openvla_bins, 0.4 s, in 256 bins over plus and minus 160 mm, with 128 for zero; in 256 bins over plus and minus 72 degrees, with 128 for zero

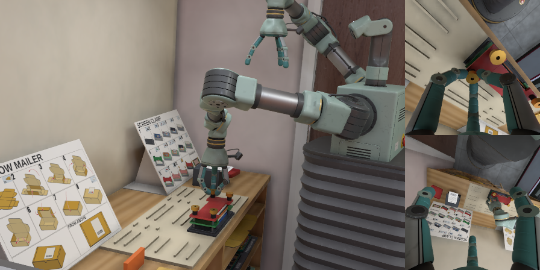R 240 -253 1618, -5 98 20, -53 14 -83, 142, tips 0 -82 147, 71 41 147, -71 41 147. L 35 185 1548, -6 98 20, 82 16 -55, 18, tips 0 17 146, 14 -10 146, -15 -6 145. Base. Camera 577, 6 -98 -20

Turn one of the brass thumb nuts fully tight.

128 128 128 128 128 128 255 128 128 128 128 128 128 128 128 128 128 128 128 128 132 129 5 128 128 128 129 130 128 129 126 129 128 128 128
